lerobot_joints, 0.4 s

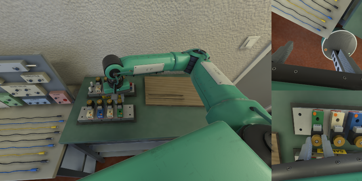R joints 82 29 -82 118 -95 97 92, 459 -56 116, 0 0 -100, 7 100 0, 23. L joints 7 99 16 123 111 -104 37, 382 449 290, 0 0 -100, 0 -100 0, 110. Torso joints 623. Base. Head -20 49. Camera 127 -25 561, 62 -23 -75, -34 -94 0
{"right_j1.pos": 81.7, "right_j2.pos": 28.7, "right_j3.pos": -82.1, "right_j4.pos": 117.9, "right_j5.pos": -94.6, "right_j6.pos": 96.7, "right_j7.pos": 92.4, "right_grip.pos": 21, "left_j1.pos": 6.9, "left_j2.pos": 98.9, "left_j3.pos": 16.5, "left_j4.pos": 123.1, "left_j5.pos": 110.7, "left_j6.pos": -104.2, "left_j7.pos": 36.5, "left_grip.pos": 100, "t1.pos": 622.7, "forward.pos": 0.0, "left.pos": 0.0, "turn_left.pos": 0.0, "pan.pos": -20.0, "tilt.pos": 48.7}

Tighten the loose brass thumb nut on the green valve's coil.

{"right_j1.pos": 79.9, "right_j2.pos": 28.5, "right_j3.pos": -80.2, "right_j4.pos": 117.7, "right_j5.pos": -95.0, "right_j6.pos": 98.3, "right_j7.pos": 147.2, "right_grip.pos": 0, "left_j1.pos": 6.9, "left_j2.pos": 98.9, "left_j3.pos": 16.5, "left_j4.pos": 123.1, "left_j5.pos": 110.7, "left_j6.pos": -104.2, "left_j7.pos": 36.5, "left_grip.pos": 100, "t1.pos": 622.7, "forward.pos": 0.0, "left.pos": 0.1, "turn_left.pos": 0.0, "pan.pos": -20.0, "tilt.pos": 48.7}
